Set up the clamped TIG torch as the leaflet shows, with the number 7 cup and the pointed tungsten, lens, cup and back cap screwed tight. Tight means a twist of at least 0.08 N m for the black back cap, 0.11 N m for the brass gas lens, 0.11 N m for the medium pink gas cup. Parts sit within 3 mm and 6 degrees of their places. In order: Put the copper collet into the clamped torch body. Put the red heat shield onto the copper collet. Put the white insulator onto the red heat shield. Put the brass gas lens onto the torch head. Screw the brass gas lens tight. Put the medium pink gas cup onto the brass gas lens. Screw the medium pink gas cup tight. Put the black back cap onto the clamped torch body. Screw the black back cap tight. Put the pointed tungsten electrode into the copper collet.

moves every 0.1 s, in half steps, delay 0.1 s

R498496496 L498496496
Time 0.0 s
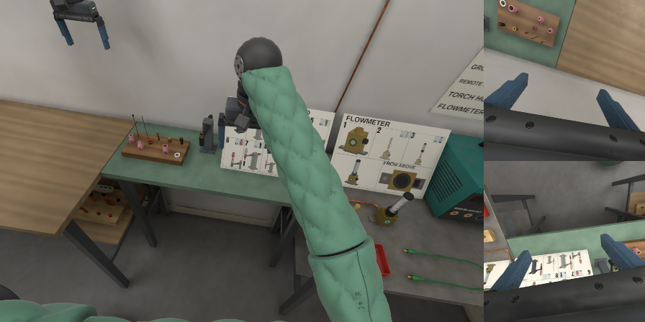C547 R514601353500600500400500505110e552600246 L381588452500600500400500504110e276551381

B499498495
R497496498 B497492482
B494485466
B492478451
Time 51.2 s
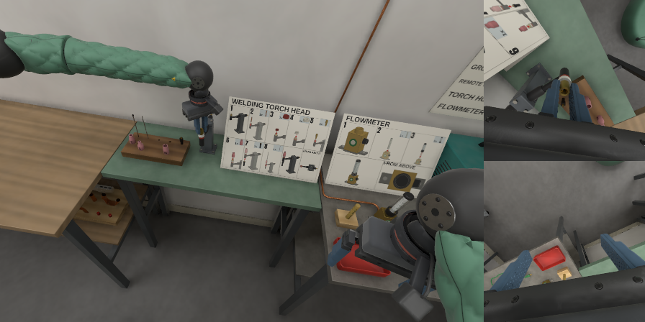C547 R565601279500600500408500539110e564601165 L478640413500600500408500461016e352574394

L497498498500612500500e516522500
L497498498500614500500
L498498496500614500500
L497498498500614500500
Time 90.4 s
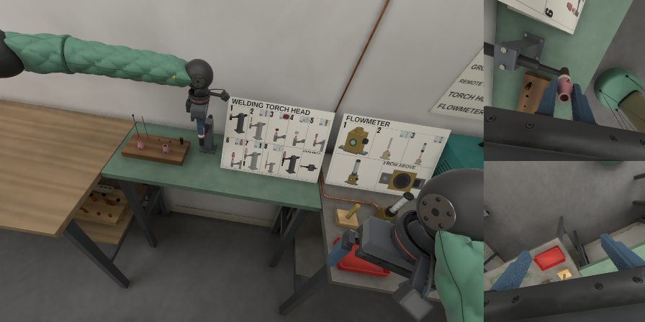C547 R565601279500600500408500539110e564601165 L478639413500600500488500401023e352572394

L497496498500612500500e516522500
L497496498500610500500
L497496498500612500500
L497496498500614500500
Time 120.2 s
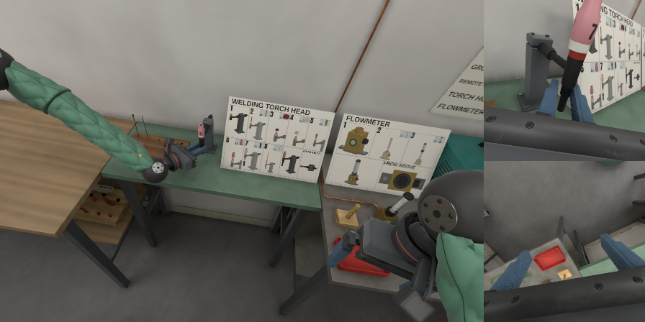C547 R565600278500600500408500539110e564601165 L480660416568509573573500431021e340584397

L524502535e530506497
L529502533
L522502510
L509496489
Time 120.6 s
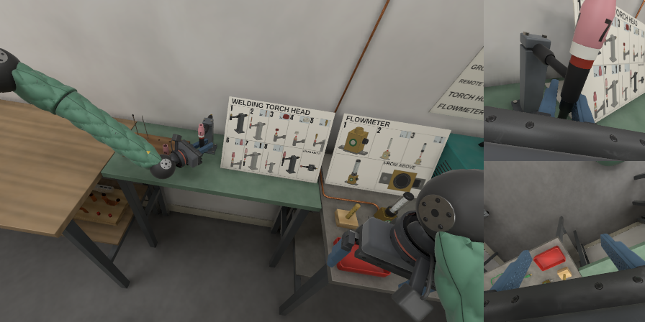C547 R565601279500600500408500539110e564601166 L485661422568509573573500431020e344585396

L487492471
L474490466
L496494495
hold
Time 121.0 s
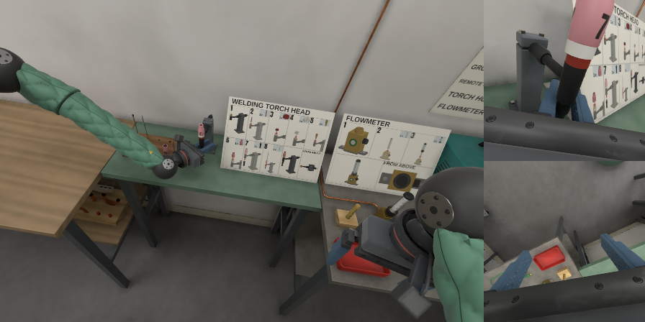C547 R565601279500600500408500539110e564601166 L486661421568509573573500432020e344585396

hold
hold
hold
L490496489500500500505
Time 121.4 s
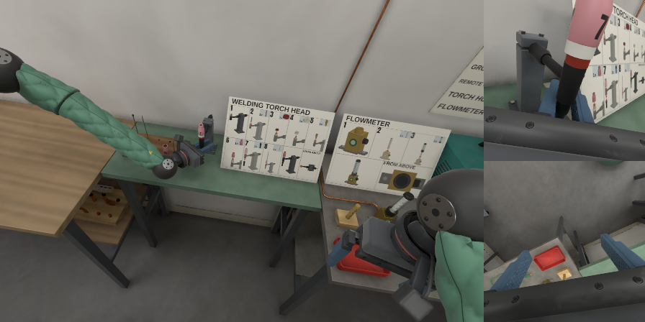C547 R565601279500600500408500539110e564601165 L486661421568509573573500432020e344585396

L482494480
L468492467
L457490458
L466492471
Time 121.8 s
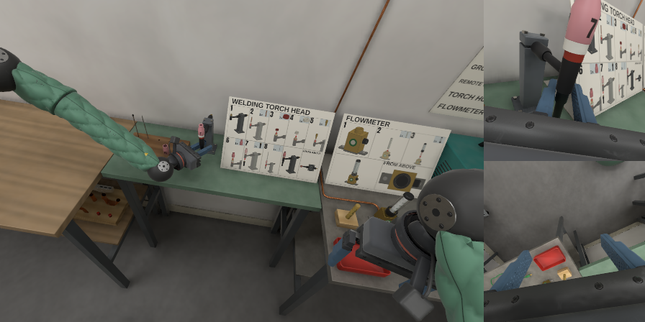C547 R565601279500600500408500539110e564601165 L482660417568509573573500431025e342585397

L478496482e500500500
L490498494
hold
hold
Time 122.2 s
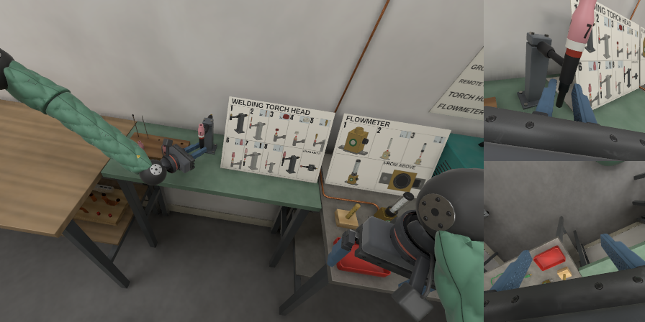C547 R565601279500600500408500539110e564601166 L479660413568509573573500432025e339584397

hold
L497496498
hold
hold
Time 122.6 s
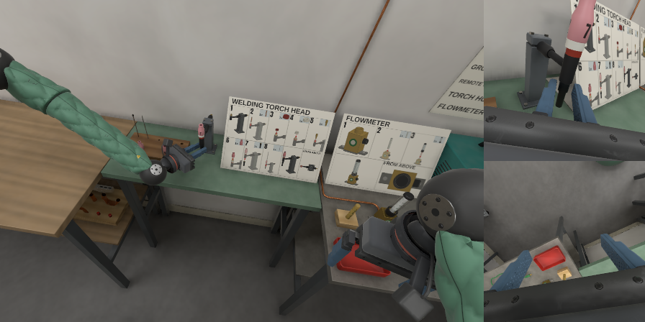C547 R565600279500600500408500539110e564601166 L479660413568509573573500432025e339584397

L496498500
hold
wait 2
L499496502
L501496505500500500475
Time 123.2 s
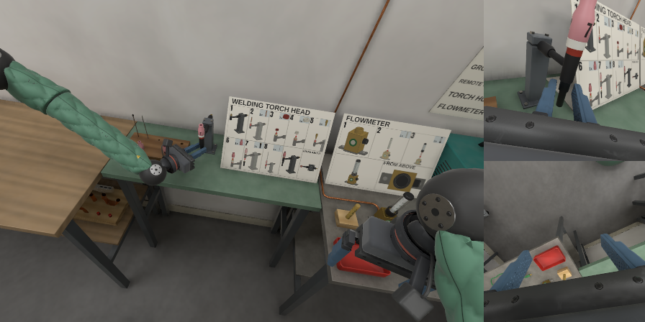C547 R565601279500600500408500539110e564601166 L478660413568509573573500432025e339584397

L501496503
hold
hold
hold
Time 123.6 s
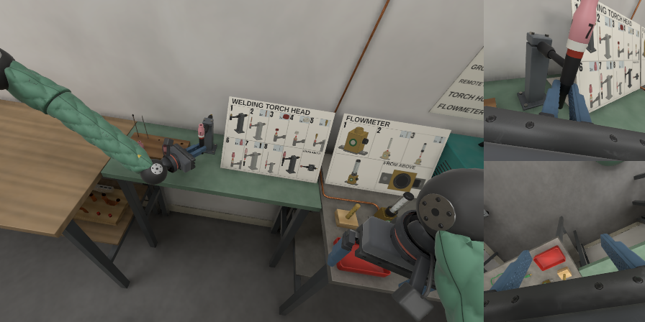C547 R565601279500600500408500539110e564601166 L479660414568509573573500432015e339584397

L497496498500494500500
L497496498500488500500
L497496501500478500500
L497496501500468500500
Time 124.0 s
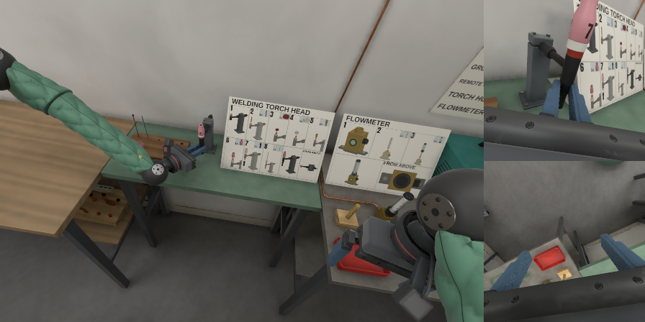C547 R565601279500600500408500539110e564601166 L479660414564509576577500436015e342585397

L497496501501460498500e568524491
L496496500501458498500
L497496501500460500500
L496496500500464500500
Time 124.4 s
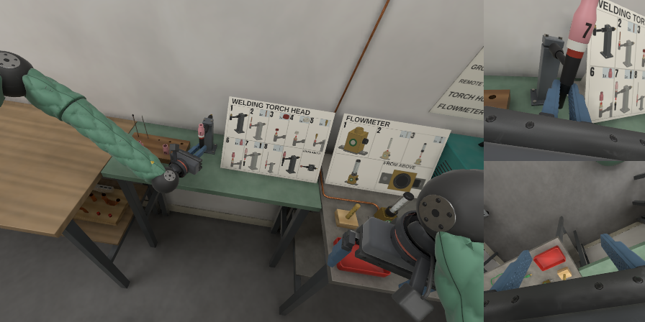C547 R565601279500600500408500539110e565601166 L478660414539509591592500460015e354590395

L496496500500474500500
L496496500500482500513
hold
hold
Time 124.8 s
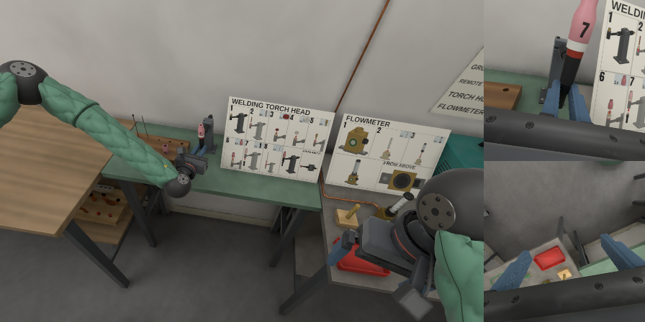C547 R565601279500600500408500539110e565601166 L478660414525509596597500475015e359592394

hold
hold
hold
hold
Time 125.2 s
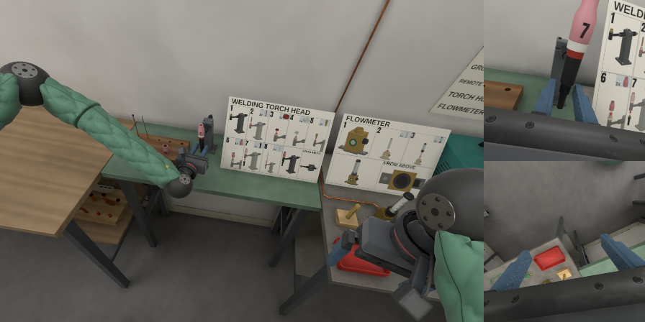C547 R565601279500600500408500539110e565601166 L478660415523509597597500477028e359593394

L495496488
L489494475
L481488461496498500500
L471480459489498503491
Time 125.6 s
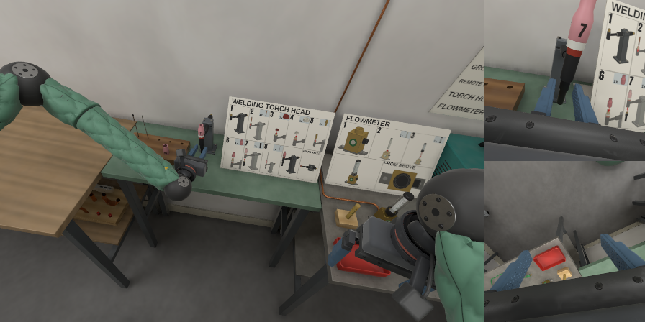C547 R565601279500600500408500539110e565601166 L477660411523510597597500477028e359593394

L452468479473500507500
L436454506457500510500
L423444529446498510500e385454514
L416440536437498512500e375448507
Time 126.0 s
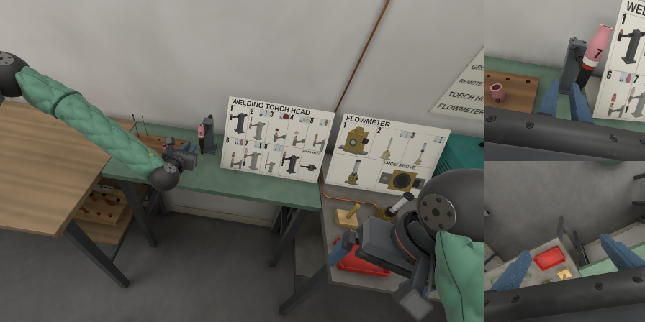C547 R565601279500600500408500539110e565601166 L467653409521533592597500478019e347588396

L417436539436500514500
L417436539435500515500
L417448542438498515500
L417460546442498512500
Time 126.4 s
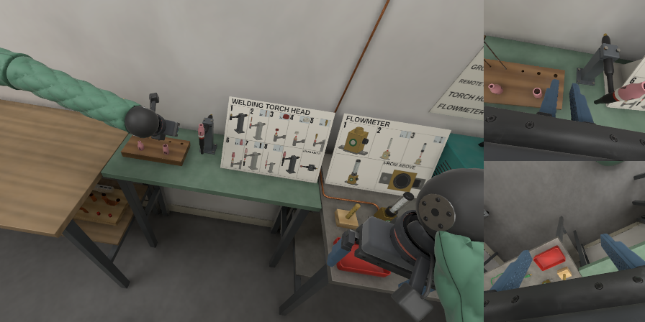C547 R565600279500600500408500539110e564601166 L449640417515572567598499478019e320577396

L414480556445498511500
L411496564447498511500
L407508571449498512500e458522496
L411512568452498511500e473522498
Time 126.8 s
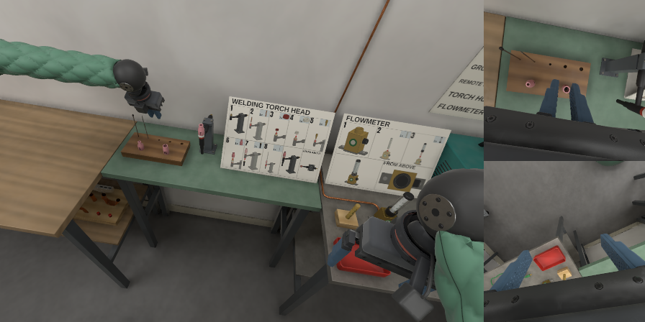C547 R565601279500600500408500539110e564601166 L431637429507594533598499480019e302577394

L420514562457498510500e486526501
L430518552463498508500e498528503
L449518535474498505500
L473516519486500504500
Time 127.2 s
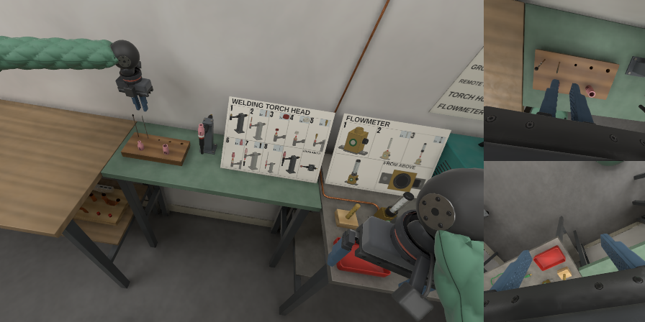C547 R565601279500600500408500539110e564602166 L415641442501600504598499482019e296582393

L487508506
L495500501499500502500
hold
hold
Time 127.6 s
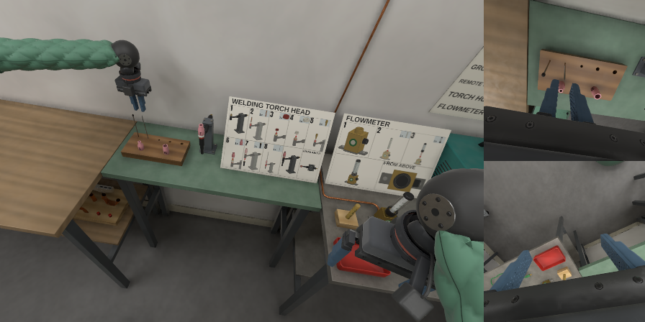C547 R565601279500600500408500539110e564602166 L413643443500600500598500482019e296584394

Re502482504 L497506498
L497516498
L497528498
L498540496
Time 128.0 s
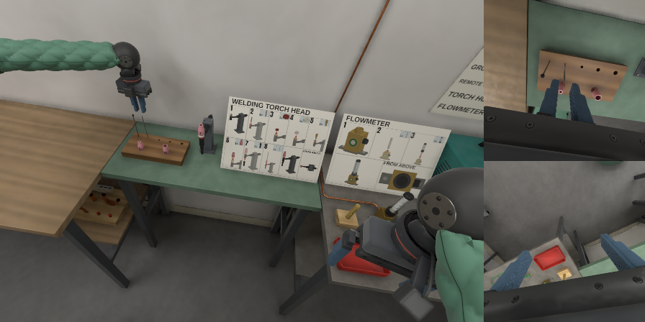C547 R565601279500600500408500539110e564601165 L413647443500600500598500482019e296584394

L499532497
L498522499
L497508498
hold
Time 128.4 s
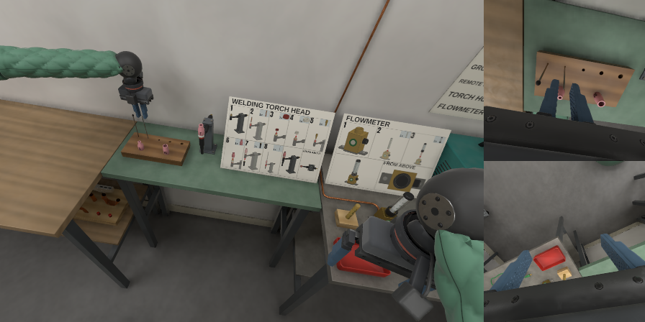C547 R565601279500600500408500539110e564601165 L413652443500600500598500482019e296587394

hold
L498498499500500500494
hold
hold
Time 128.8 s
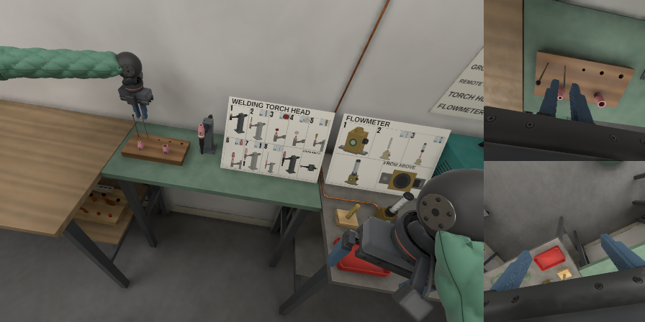C547 R565601279500600500408500539110e564601165 L413652443500600500598500482019e296587394

L496496500500500500496
hold
L497496498500500500497
hold
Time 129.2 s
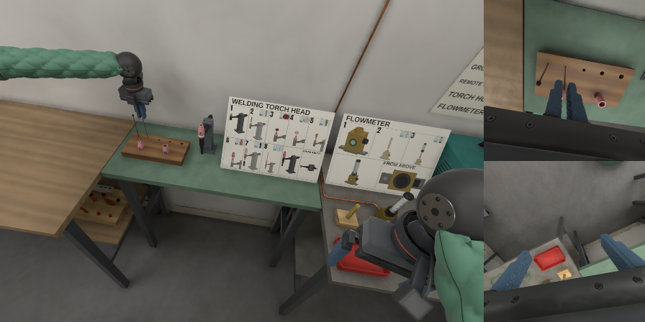C547 R565601279500600500408500539110e564601165 L413652443499600500598500482003e296587394

L498498499501500498497
hold
L497498498500500500500
L497498498500500500504
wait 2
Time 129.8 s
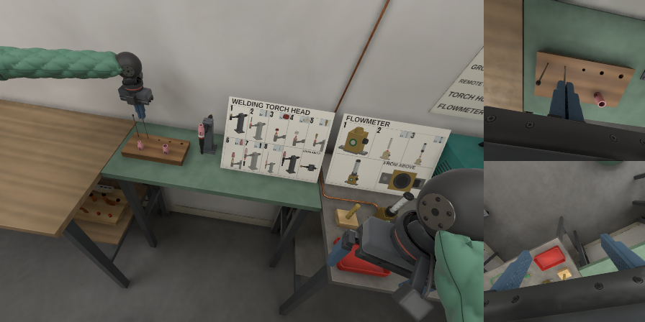C547 R565601279500600500408500539110e564601165 L413652443500600500598500482002e296587394

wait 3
L498488499
L498476499e517488503
L498452499
L497430498
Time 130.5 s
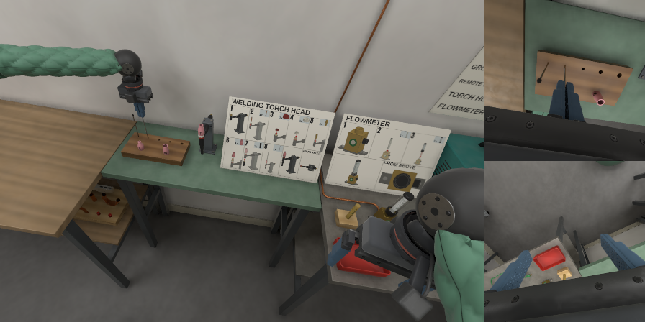C547 R565601279500600500408500539110e564601165 L413650443500600500598500482002e296586394

L497402498
L498386499e517456498
L504380498e524448498
L515384490e535452500
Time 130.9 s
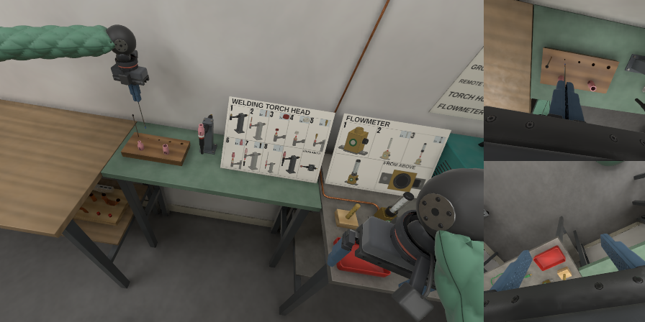C547 R565600279500600500408500539110e564600165 L413625443500600500598500482002e296575393

L541408478e558460504
L569426466e578464506
L594442455e597470509
L604452450e603478507
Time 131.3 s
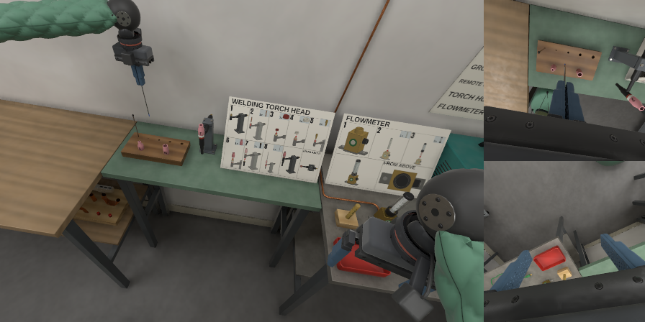C547 R565601279500600500408500539110e564601165 L424610438500600500598500482002e304568393

L608454447e609478504
L603456447e609478500
L605454448e612478494
L608454447e620480489
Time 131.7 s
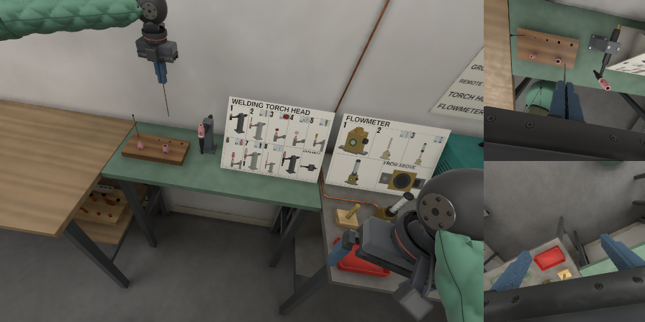C547 R565601279500600500408500539110e564600165 L451600426500600500598500482002e329560393

L604456450e616482485
L602460449e618484481
L585474457e602490481
L559490470
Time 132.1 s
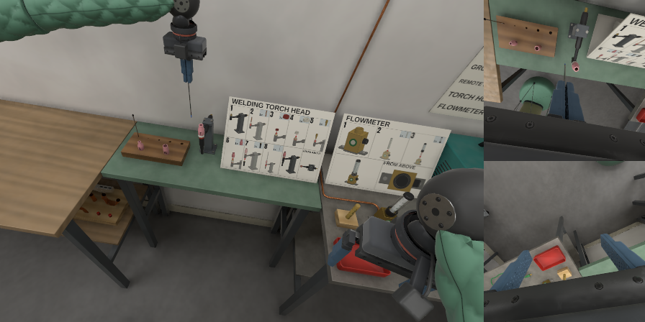C547 R565601279500600500408500539110e564600165 L471593417500600500598500482002e345556390

L528504484
L507510492
L497508498
hold
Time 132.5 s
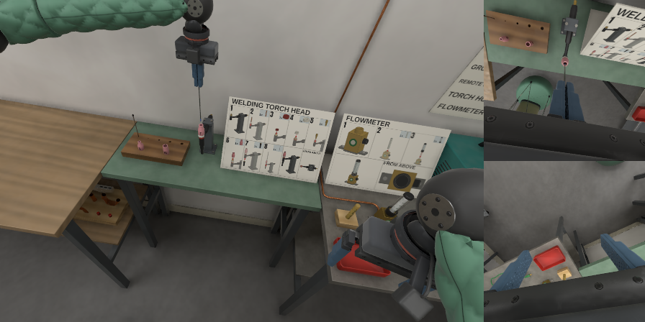C547 R565600279500600500408500539110e564600166 L477594414500600500598500482002e353556389

hold
hold
hold
L497498498
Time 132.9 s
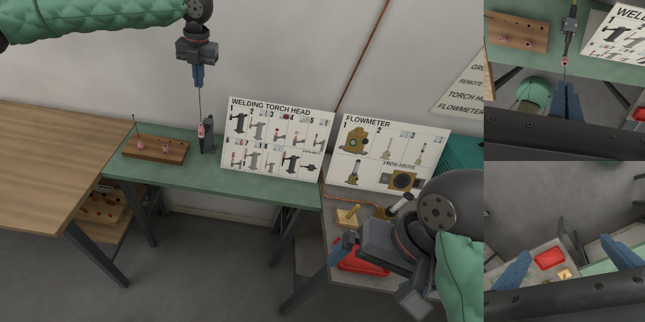C547 R565601279500600500408500539110e564601165 L477595414500600500598500482002e353556389

L496500495502500501500
L498504492503500502500
L500506488504500500500
L499510490
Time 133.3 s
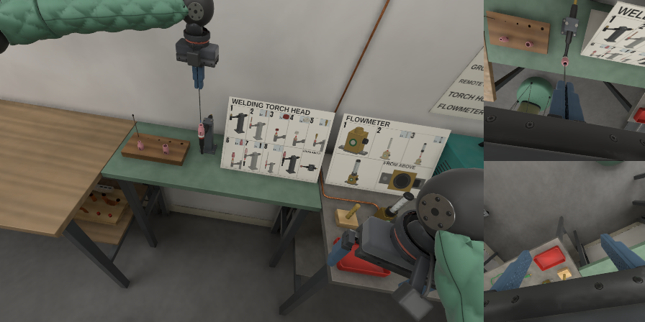C547 R565601279500600500408500539110e564600165 L477596413499600502598501482002e353556389

L497514494502500501500
L498518496502500501500
L497520498
L496520500e516512500
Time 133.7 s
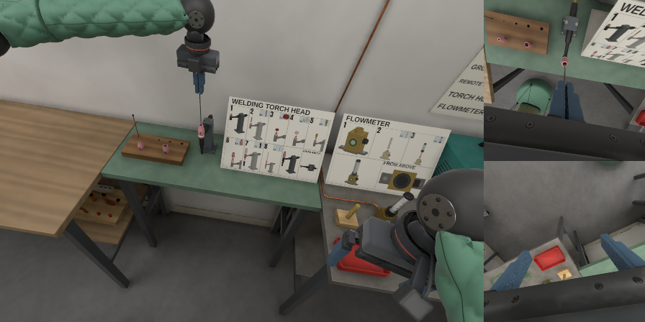C547 R565601279500600500408500539110e564600165 L478599412499600503598502482002e353558389

L496520500
L497518498
L497522498
L497526498
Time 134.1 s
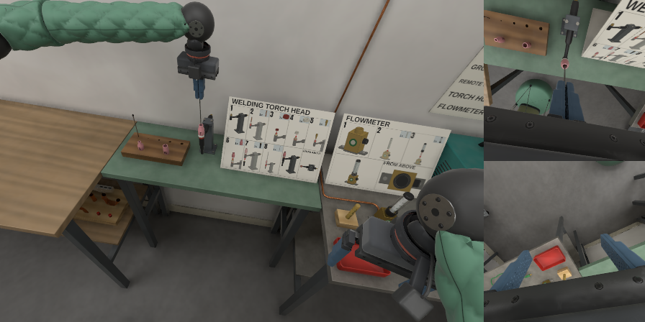C547 R565601279500600500408500539110e564600165 L478605412499600503598502482002e352560390

L497530498
L497532498
L497532498
L497534498e515520502
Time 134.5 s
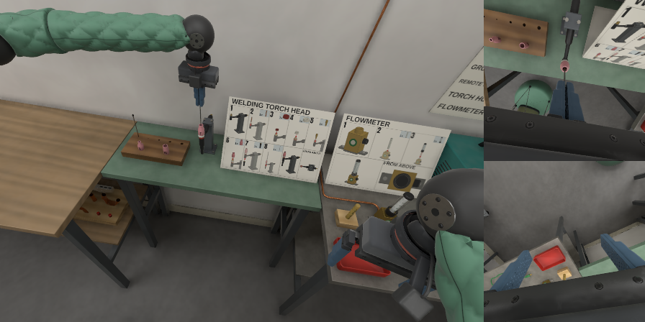C547 R565601279500600500408500539110e564600165 L478612412499600503598502482002e352564392

L497532498
L497530498
L497534498
L496532500
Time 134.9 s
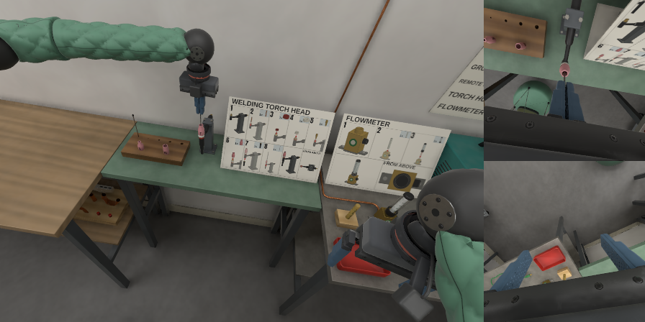C547 R565601279500600500408500539110e564600165 L478619412499600503598502482002e352566392

L496534500
L497532498e518522501
L497530498e521520501
L497526498e516520500
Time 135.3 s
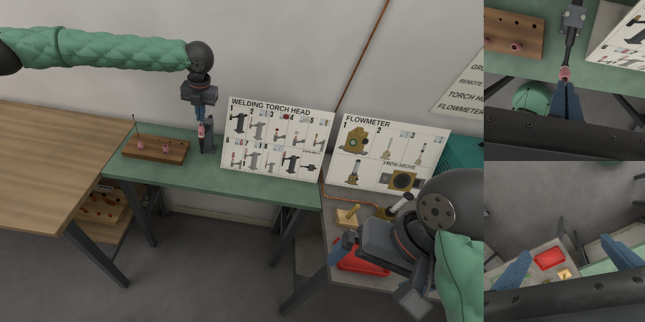C547 R565601279500600500408500539110e564600165 L477627412499600503598502482002e352571393

L497524498e516520500
L497514498
L497508498
hold
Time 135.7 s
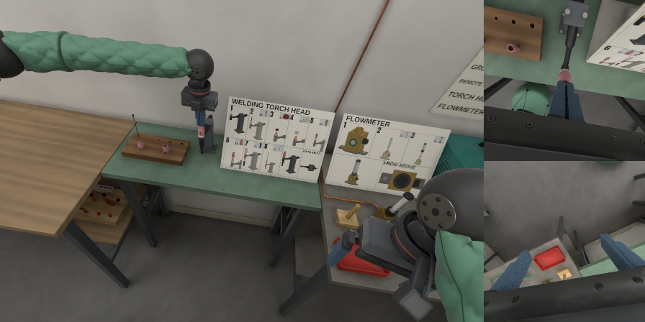C547 R565601279500600500408500539110e564600165 L477631412499600503598502482002e351572393

hold
hold
L497496498500500500514
hold
hold
